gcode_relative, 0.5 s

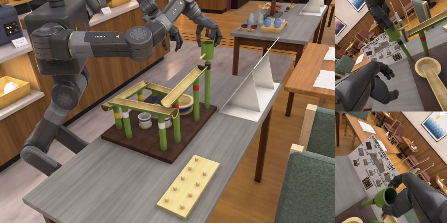R 613 13 347, 0 -4 -100, 100 -5 0, 49, tips 15 12 125, 25 75 125, 6 76 126, -10 43 56, -22 42 51. L 448 163 279, 0 0 -100, -97 24 0, 37, tips 15 -21 124, 24 -73 125, 6 -73 125, -10 -40 66, -21 -39 60. Base. Camera 478 -1227 801, -4 84 -54, 100 1 -6

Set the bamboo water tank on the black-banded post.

T1 G91 G1 X-0.1 Y-1.8 Z-0.5 A0.0 B0.0 C0.0 S33.9
T2 G91 G1 X-0.5 Y-1.7 Z-0.2
